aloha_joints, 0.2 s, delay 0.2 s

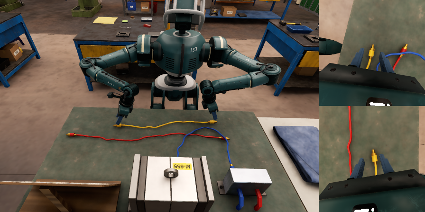R joints 74 67 -86 126 64 -105 141, 368 -344 916, 6 -41 -91, -99 -13 -1, 45. L joints 94 38 -107 128 -95 99 5, 318 195 920, -3 39 -92, 100 8 0, 45. Torso joints 394. Base. Camera 1055 -124 1639, -74 1 -67, -1 100 2
[1.648, 0.666, -1.871, 2.240, -1.651, 1.737, 0.084, 0.41, 1.300, 1.162, -1.497, 2.197, 1.108, -1.825, 2.458, 0.41, 0.394, 0.000, 0.000, 0.000]

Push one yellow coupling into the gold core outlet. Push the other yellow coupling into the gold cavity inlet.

[1.637, 0.664, -1.878, 2.241, -1.666, 1.730, 0.090, 0.41, 1.291, 1.161, -1.502, 2.195, 1.097, -1.816, 2.459, 0.41, 0.394, 0.000, 0.000, 0.000]
